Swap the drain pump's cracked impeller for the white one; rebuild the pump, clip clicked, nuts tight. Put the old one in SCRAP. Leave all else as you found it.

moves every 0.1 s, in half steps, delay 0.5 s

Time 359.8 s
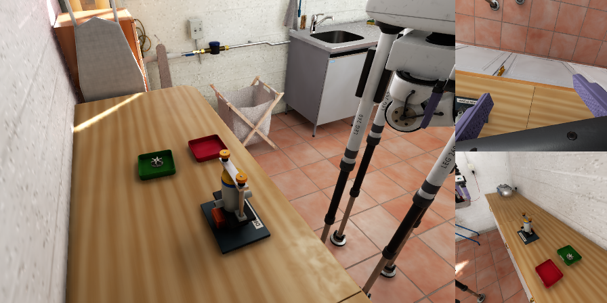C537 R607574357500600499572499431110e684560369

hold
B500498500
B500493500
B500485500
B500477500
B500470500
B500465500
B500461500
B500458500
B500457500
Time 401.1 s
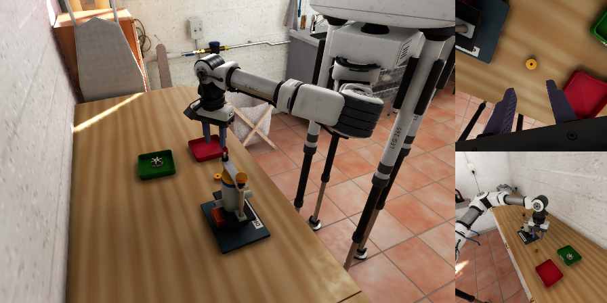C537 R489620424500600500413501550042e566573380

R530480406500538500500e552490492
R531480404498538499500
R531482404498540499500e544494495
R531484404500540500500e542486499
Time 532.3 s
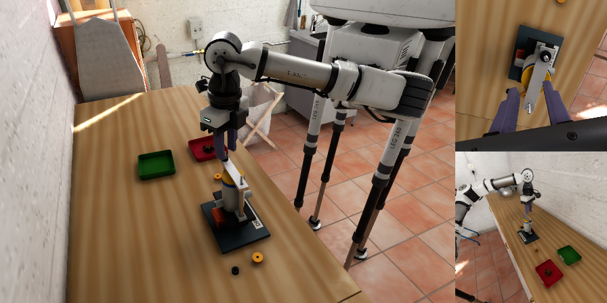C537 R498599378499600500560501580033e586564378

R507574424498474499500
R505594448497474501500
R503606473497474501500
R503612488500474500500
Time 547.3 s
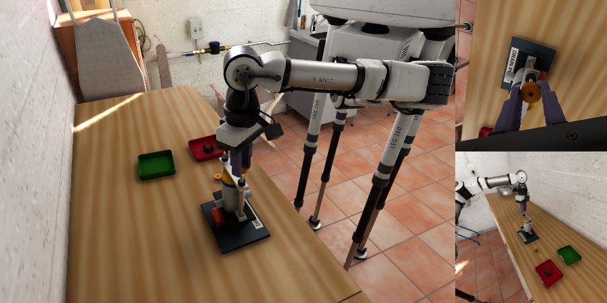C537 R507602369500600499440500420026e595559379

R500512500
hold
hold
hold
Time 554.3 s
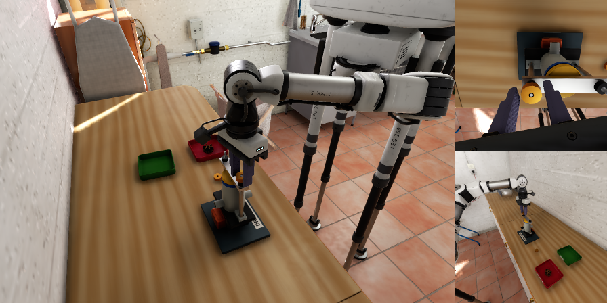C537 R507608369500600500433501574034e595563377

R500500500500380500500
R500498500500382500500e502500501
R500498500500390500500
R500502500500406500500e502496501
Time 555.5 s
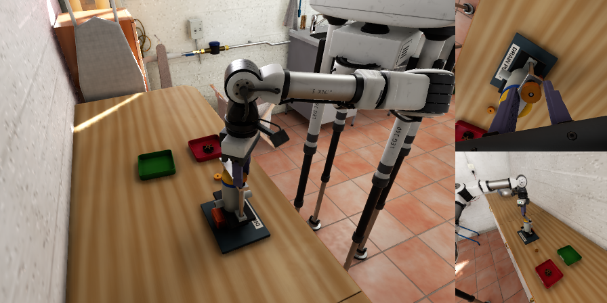C537 R507608369500600499462499408034e596562378

hold
R500500500500506500500
R500500500500536500500
R500500500500570500500
R500500500500600500500
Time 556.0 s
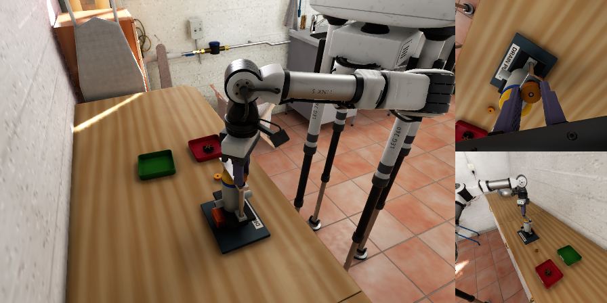C537 R507608369500600499462499408026e596562378

R500500500500612500500
R500500500500618500500
R500500500500620500500
R500500500500620500500
R500500500500620500500e493532491
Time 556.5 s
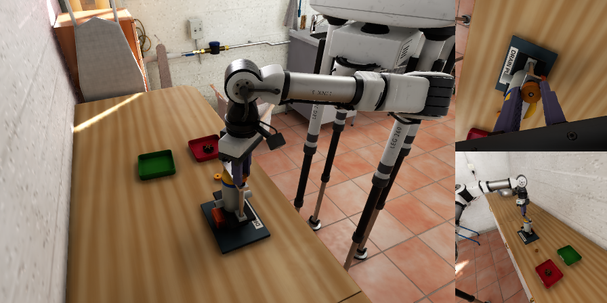C537 R507608369500600499441499419026e595564377

R500500500500620500500e495514496
R500500500500620500500e500500500
R500500500500620500500
R500500500500620500500e500500500
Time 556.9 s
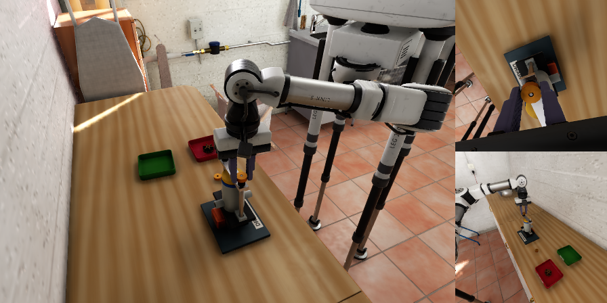C537 R507608369500600500401500486026e595569375

R500500500500620500500e501494503
R500500500500620500500
R500500500500620500500e499510497
R500500500500620500500e502496501
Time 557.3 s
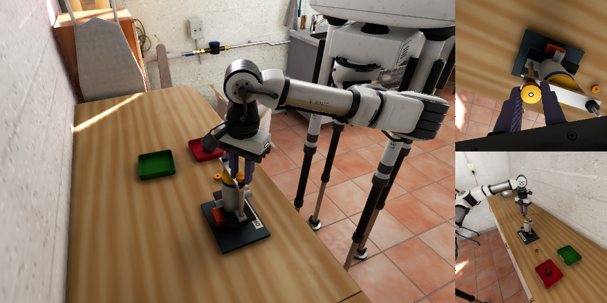C537 R507608369500600500423500564026e594572374

R500500500500620500500
R500500500500620500500e503506499
R500500500500622500500e504496502
R500500500500620500500
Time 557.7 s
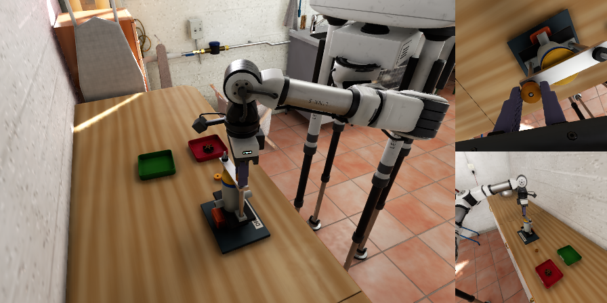C537 R507608369500600500495500600026e594573374

R500500500500620500500e503504499
R500500500500620500500e504494502
R500500500500620500500
R500500500500620500500
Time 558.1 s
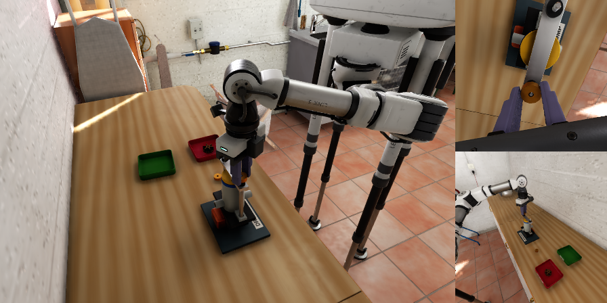C537 R507608369500600500571500571026e593573374

R500500500500620500500e502500501
R500500500500618500500e503492503
R500500500500610500500
R500500500500594500500
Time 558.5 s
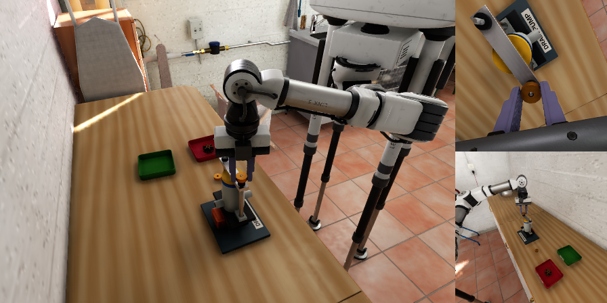C537 R507608369500600499600500495026e594573374

R500500500500560500500
hold
hold
hold
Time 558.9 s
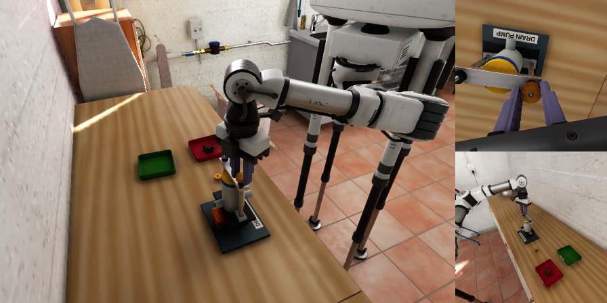C537 R507608369500600499564499423026e594573374

R500500500500500500510
R500500500500500500508
hold
hold
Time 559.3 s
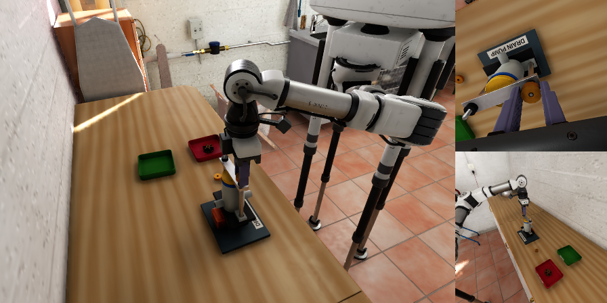C537 R507609369500600499523499403026e593575373

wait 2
R500500500500480500500
R500500500500446500500
R500500500500414500500
R500500500500394500500
R500500500500384500500
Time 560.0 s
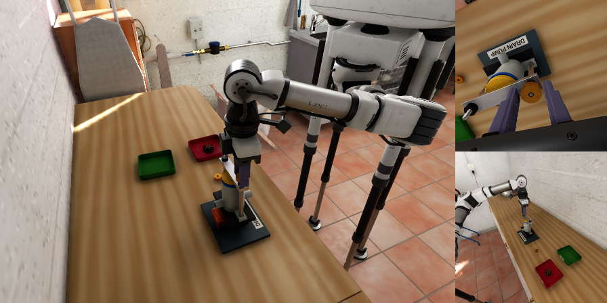C537 R507608369500600499523499403034e593575373

R500500500500380500500
R500500500499380502500e508464512
R500500500500380500500
R500498500500380500500
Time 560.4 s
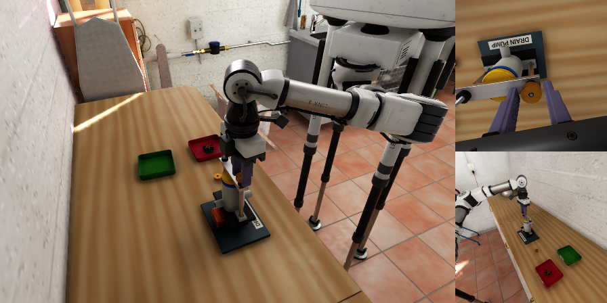C537 R507609369500600499553499415034e594573374

R500500500502380501500e503490503
R501500498499380502500e504500500
R501500498499380502500
R500500500500380500500e500500500
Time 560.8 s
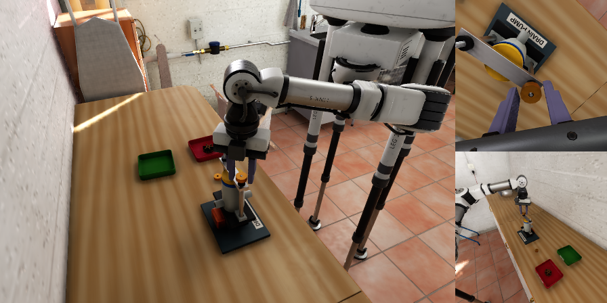C537 R507609369500600499598500481034e595568376

R499500502500380500500
R500502500500380500500e499508497
R500498500500380500500e500502500
R500500500502380501500e501506498
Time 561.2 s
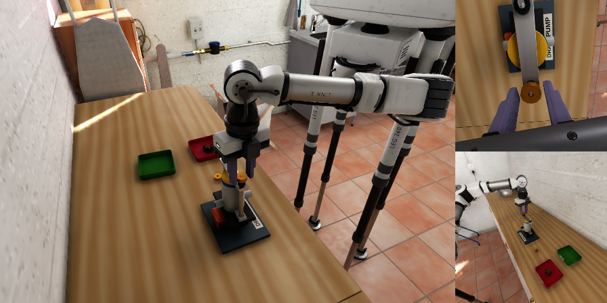C537 R507609369500600499580500560034e595564377

R500498500500380500500e500500500
R500500500500380500500e502496501
R500500500500380500500e501504498
R500500500500380500500
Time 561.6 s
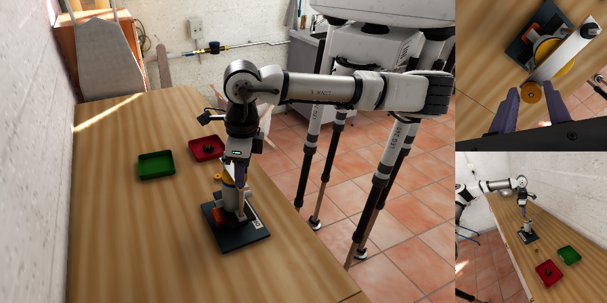C537 R507609369500600499510501600034e595563377

R500502500500380500500e499496502
R500498500498380499500e500500500
R500500500500380500500
R500502500500380500500e499506497
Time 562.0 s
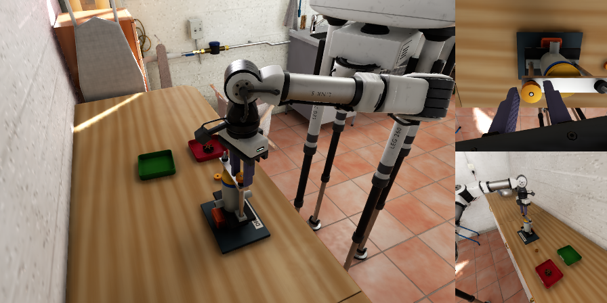C537 R507609369500600500433500574034e595564377

R500500500500380500500
R500500500500386500500e500490504
R500498500500394500500e500490504
R500500500500422500500e500510496
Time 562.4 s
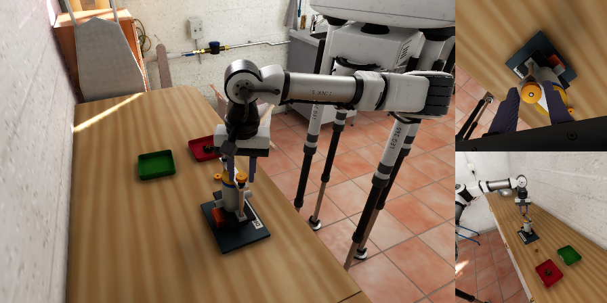C537 R507608369500600500400500500034e595563377

R500500500500460500500
hold
hold
R500500500500502500466
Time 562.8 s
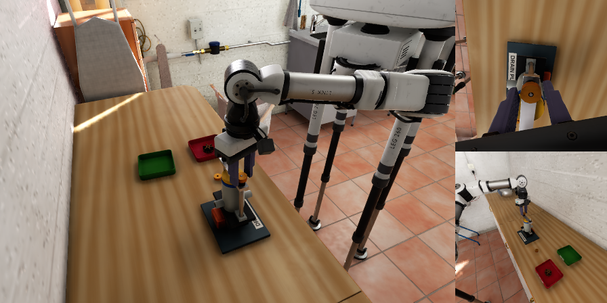C537 R507609369500600499432499427034e596562378

hold
hold
hold
hold
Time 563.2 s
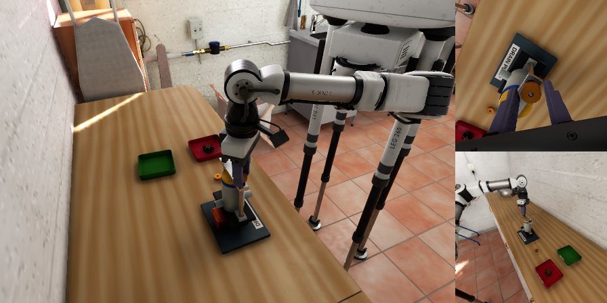C537 R507608369500600499462499407034e595563377

hold
R500500500500518500500
R500500500500552500500
R500500500500586500500
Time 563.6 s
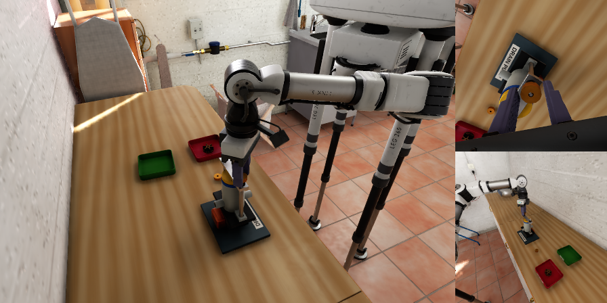C537 R507608369500600499461499408028e595563377

R500500500500608500500
R500500500500616500500
R500500500500620500500e492534488
R499500502500620500500
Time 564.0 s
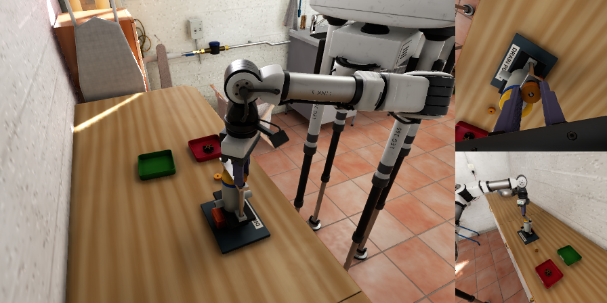C537 R507608369500600499458499409025e595563377

R499500502500620500500
R499500502500620500500e496504498
R500500500500620500500
R500500500500620500500
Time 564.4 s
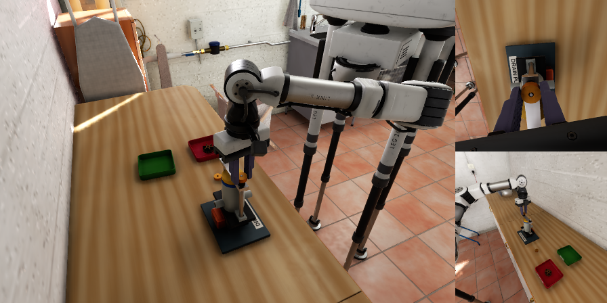C537 R507609369500600499410500456025e595568375

R500500500500620500500e497496501
R500500500500620500500e503488503
R500500500500620500500
R500500500500620500500e496506498
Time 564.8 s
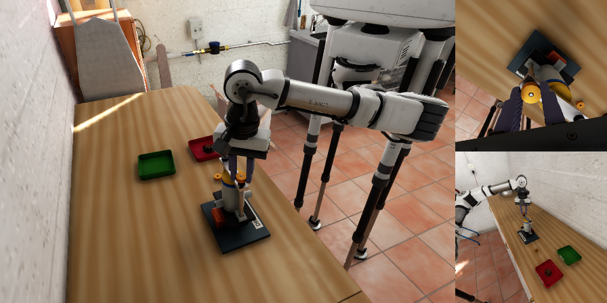C537 R507609368500600499407500537025e594573374

R500500500500620500500e501494503
R500500500500620500500
R500500500500620500500e498502499
R500500500500620500500e502496501
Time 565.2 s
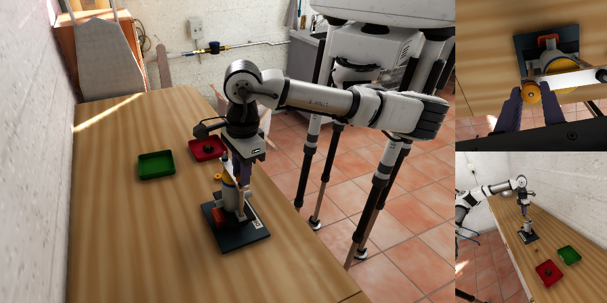C537 R507609369500600500465500594025e594572374

R500500500500620500500
R500500500500620500500e500500500
R500500500500622500500e504496502
R500500500500620500500
